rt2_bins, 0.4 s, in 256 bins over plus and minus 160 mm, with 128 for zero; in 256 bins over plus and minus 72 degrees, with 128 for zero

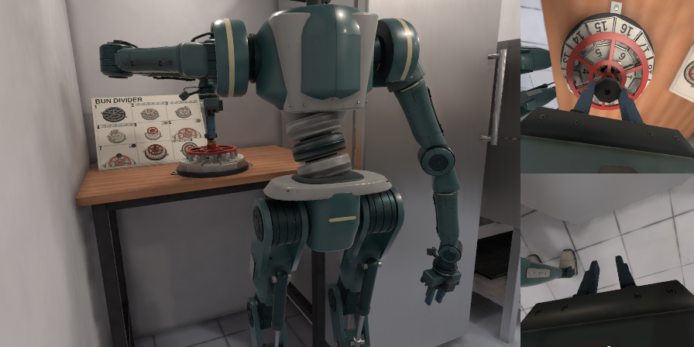R 77 -428 442, 24 2 -97, 7 -100 0, 30. L 383 247 1006, 0 0 -100, 100 8 0, 42. Base. Camera -830 315 1131, 96 -18 -22, -20 -98 -4

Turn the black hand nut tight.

0 128 128 128 128 128 128 185 127 128 128 128 128 42 182 128 128 128
